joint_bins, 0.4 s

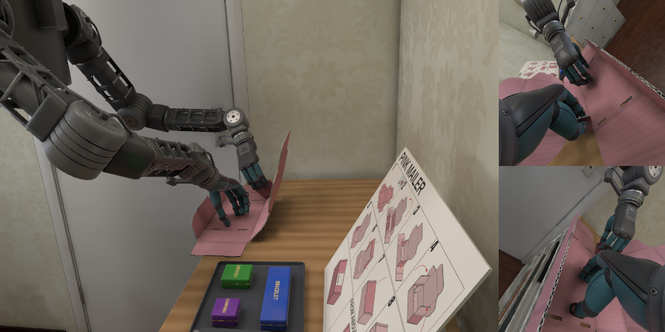R joints 47 22 -93 87 17 -39 24, 469 48 839, 27 -10 -96, 44 90 3, 51, tips 15 14 124, 21 80 126, 4 79 125, -13 81 121. L joints 17 28 -24 81 68 -62 -98, 547 192 871, 41 -4 -91, 10 99 0, 0, tips 16 -43 121, 21 -56 124, 4 -58 124, -12 -60 122. Torso joints 658. Base. Camera 535 -976 1283, -1 96 -28, 100 -1 -7

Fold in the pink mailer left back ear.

128 128 128 128 128 128 128 95 127 129 129 128 128 128 128 128 128 128 128 128 128 128 128 128 128 128 128 0 129 122 125 128 133 127 128 130 127 129 131 127 128 128 128 128
